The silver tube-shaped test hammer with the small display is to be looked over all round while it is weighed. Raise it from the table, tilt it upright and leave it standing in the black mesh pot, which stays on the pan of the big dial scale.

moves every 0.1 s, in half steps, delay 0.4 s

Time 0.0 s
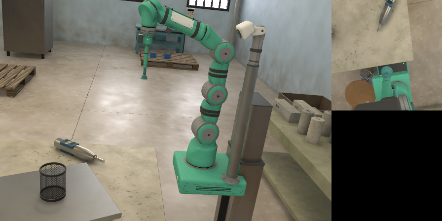C520 R488612648500600500491500600040e575574665

hold
R489506502500496500500
R471516504500492500500
R447532507500486500500
R428544509500482500500
R418552511500478500500
R412558512500476500500
R412562512500476502500
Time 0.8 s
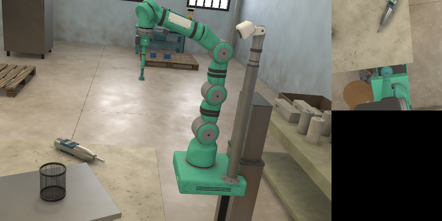C520 R482616649500600500485500599040e570574664

R412562512500476502500
R414562512500474502500
R414566512502474502500
R416568511501474504500
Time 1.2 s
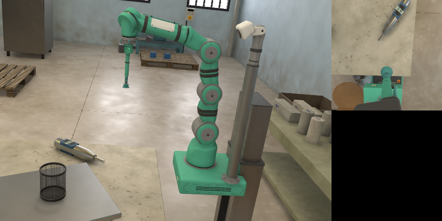C520 R463629651501600500468501595040e555575662

R418570511499476504500
R422572512500476502500
R422574510500474502500
R427576509500474502500
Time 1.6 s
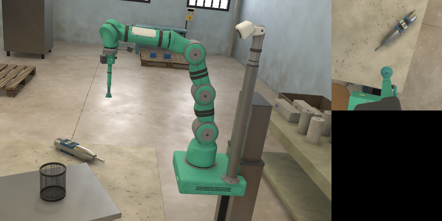C520 R444644653501600500450500586040e538579661

R430580510500476502500
R434582511502476502500
R437586509501474504500
R445590507499474504500
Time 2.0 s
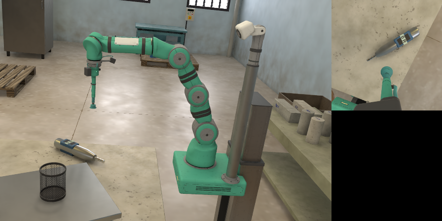C520 R427661655501600500434501575040e522587661

R454594506500476502500
R462594506500478502500
R474592505500480502500
R487574503500488502500
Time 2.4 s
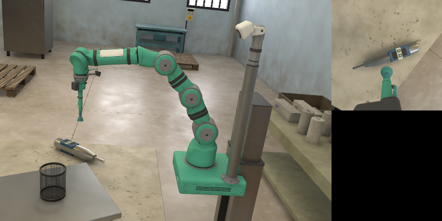C520 R413680657501600500421501561040e508596661

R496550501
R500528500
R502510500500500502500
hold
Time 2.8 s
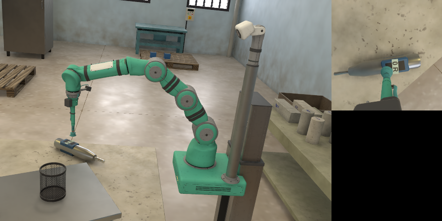C520 R406700658501600500413501549040e500604661

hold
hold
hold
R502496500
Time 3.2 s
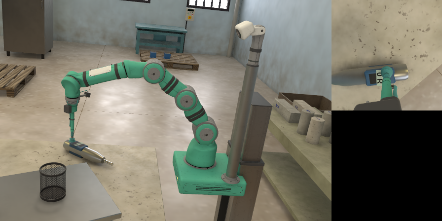C520 R406704658500600500413501549040e499605661

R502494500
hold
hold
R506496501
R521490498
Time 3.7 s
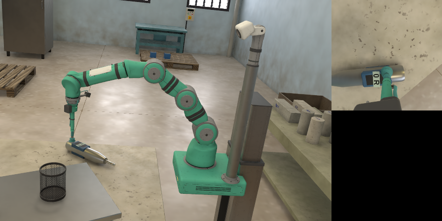C520 R406704658500600500413500549040e499605661

R538484496500502500500
R557482492500506500500
R568484490500508500500
R557492492
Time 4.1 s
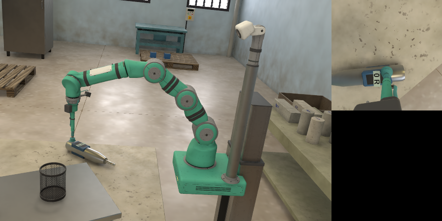C520 R407703657500600500413500549040e501603661

R538504494500502498500
R519506498500502498500
hold
hold
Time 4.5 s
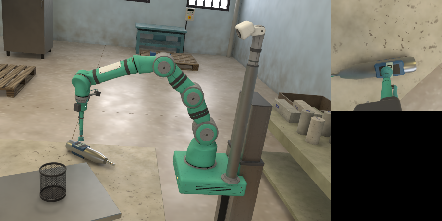C520 R420701656499600500415500553040e512595661

hold
R500512498500500500460
R498526498
R500530498
